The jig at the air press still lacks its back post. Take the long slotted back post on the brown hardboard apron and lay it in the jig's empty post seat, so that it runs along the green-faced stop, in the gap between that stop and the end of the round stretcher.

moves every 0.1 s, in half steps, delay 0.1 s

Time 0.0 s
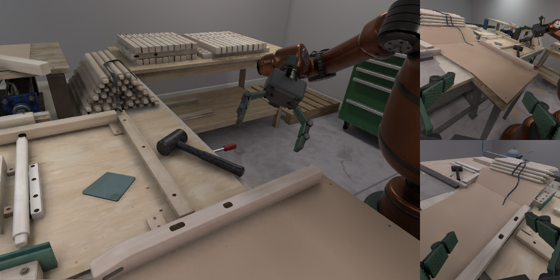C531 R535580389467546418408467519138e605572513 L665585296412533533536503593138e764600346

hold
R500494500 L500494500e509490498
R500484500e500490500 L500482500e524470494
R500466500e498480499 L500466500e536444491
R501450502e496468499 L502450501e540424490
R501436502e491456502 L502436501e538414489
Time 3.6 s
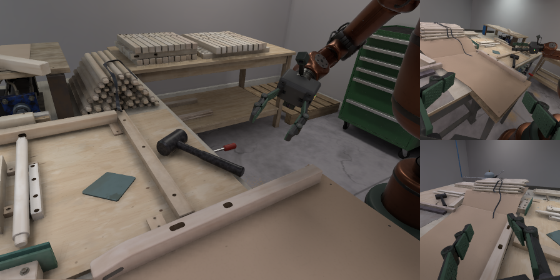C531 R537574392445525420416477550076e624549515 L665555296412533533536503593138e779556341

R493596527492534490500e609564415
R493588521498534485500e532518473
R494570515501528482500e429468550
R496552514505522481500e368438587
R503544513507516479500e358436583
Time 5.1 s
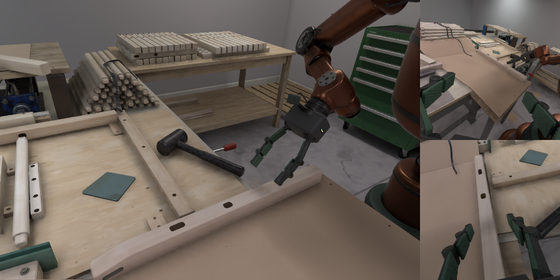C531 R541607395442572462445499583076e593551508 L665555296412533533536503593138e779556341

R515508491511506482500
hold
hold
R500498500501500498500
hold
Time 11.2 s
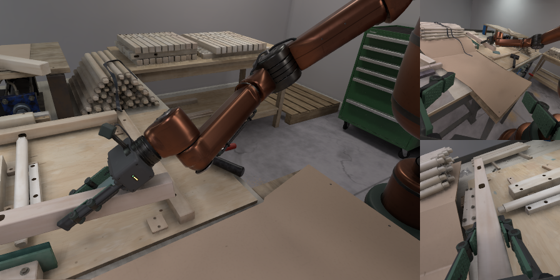C531 R432606352424555465459500591039e545554436 L665555296412533533536502593138e779556342

hold
hold
R502494501496500507500
hold
R501494502496500509500
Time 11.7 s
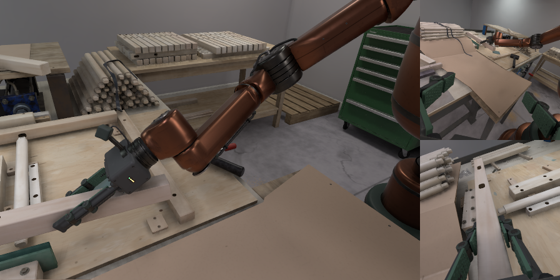C531 R431606351423554465459500591039e545553433 L665555296412533533536503593138e779556341

hold
R501492502
R502492501
hold
hold
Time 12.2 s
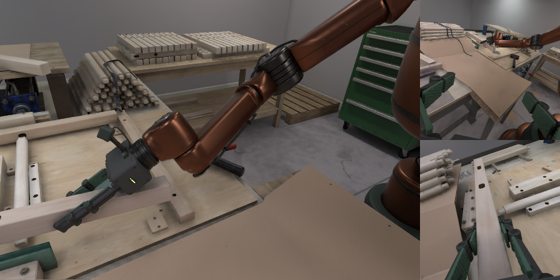C531 R431607351423553465459500591039e546554433 L665555296412533533536503593138e779556341

R502490501
R502488501
hold
R502488499498500508500
hold
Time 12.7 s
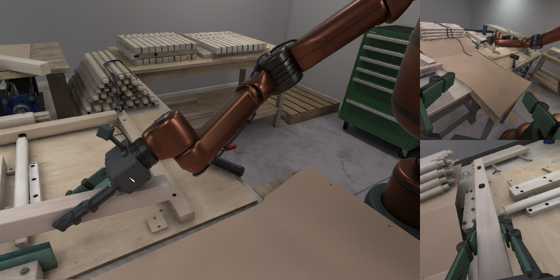C531 R431606351423553465459500591039e546554434 L665555296412533533536503593138e779556341

hold
hold
R503514503497500503500
R505536503497500503500
R507562504
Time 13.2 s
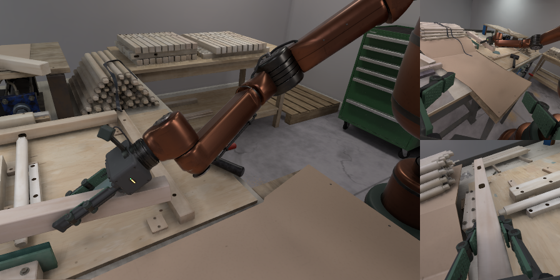C531 R431607351422552465459500591039e546555433 L665555296412533533536503593138e779556341

R506566502499502502500
R504560499
R504550501
R504532501
R504520501
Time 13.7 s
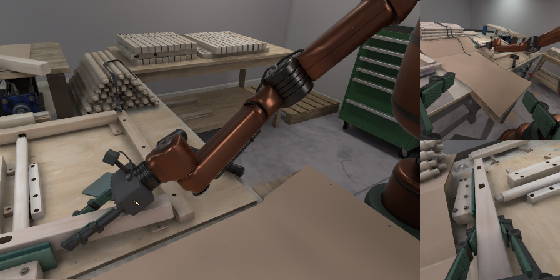C531 R431621351423553465459500591039e550559424 L665555296412533533536503593138e779556341

R504510501
R502506499
hold
hold
R503492503
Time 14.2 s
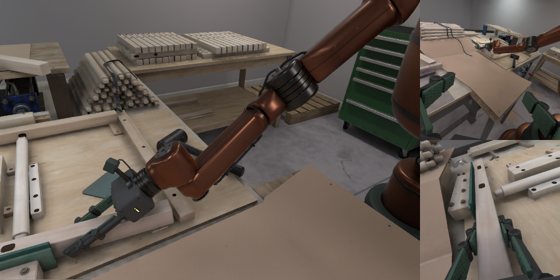C531 R431625351423554466459500591039e551559419 L665555296412533533536503593138e779556341

hold
hold
R503496503492502500526
R503496503
hold
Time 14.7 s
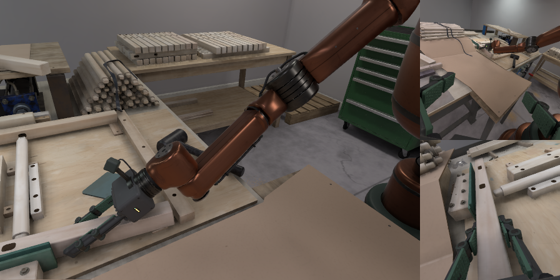C531 R432625351423554466460500591043e552559419 L665555296412533533536503593138e779556342

hold
hold
hold
R499492502500500500500
R509470506501500496500
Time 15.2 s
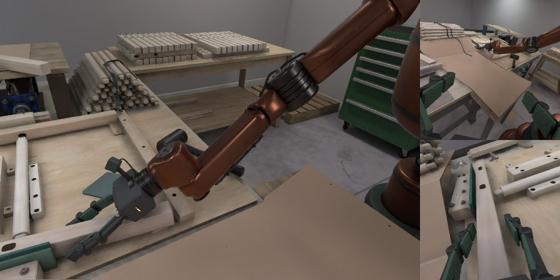C531 R432625351423553466459500591066e552560420 L665555296412533533536503593138e779556341

R522444512504500491500e473480588
R539420518506498483500e459462617
R552406522510498478500
R560400524514498471500
R562400522515500467500
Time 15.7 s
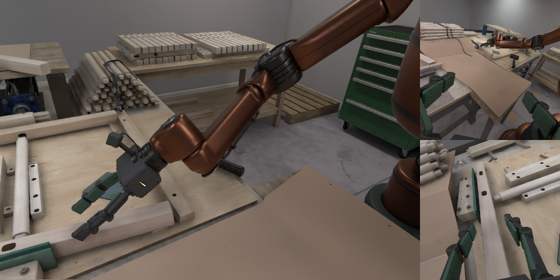C531 R438611355428561468459500591066e546555437 L665555296412533533536503593138e779556341

R557410521514500469500
R547424517511498472500e464430534
R530452510509498482500e479456517
hold
hold
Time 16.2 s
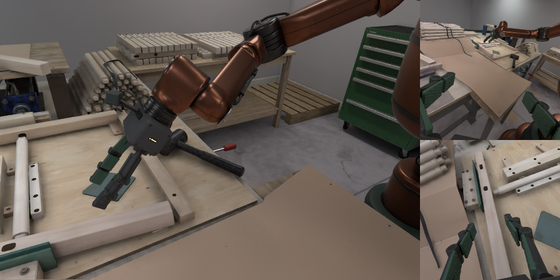C531 R448594359441576473459500591066e537539450 L665555296412533533536503593138e779556341

R500498500
hold
hold
hold
hold
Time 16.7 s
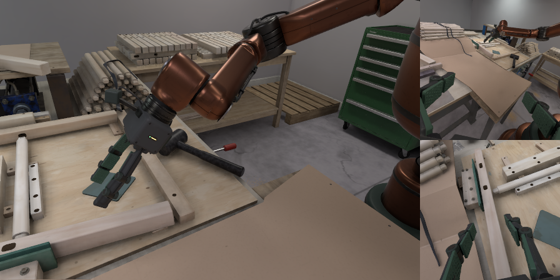C531 R448594359442577474459500591066e537538450 L665555296412533533536503593138e779556341

hold
hold
hold
hold
hold
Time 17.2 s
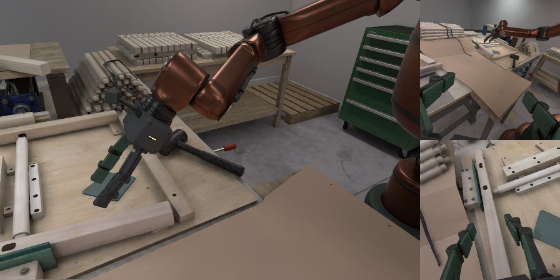C531 R448594359442577474459500591066e537538450 L665555296412533533536503593138e779556341

done
